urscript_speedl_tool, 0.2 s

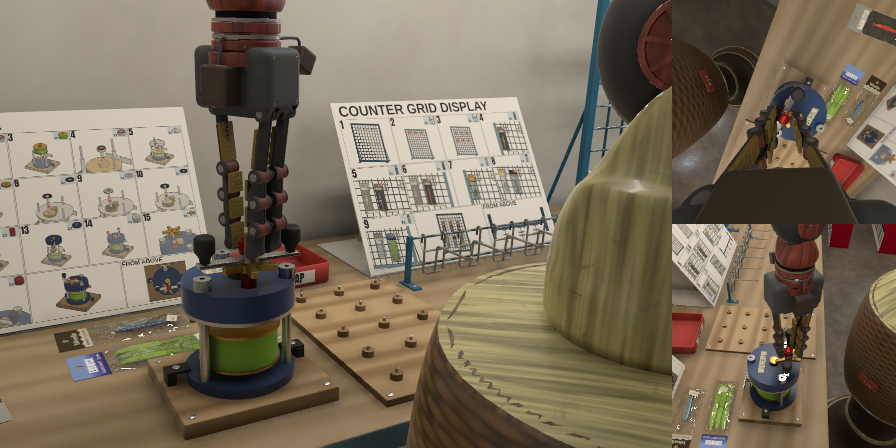R -83 195 649, 0 100 0, -84 0 55, 24. Camera 385, 1 28 96, 100 -2 0

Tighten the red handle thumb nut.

speedl(in_tool([0.001, 0.001, 0.002, -0.03, 0.01, -2.08]), a=5)
rq_move(235)
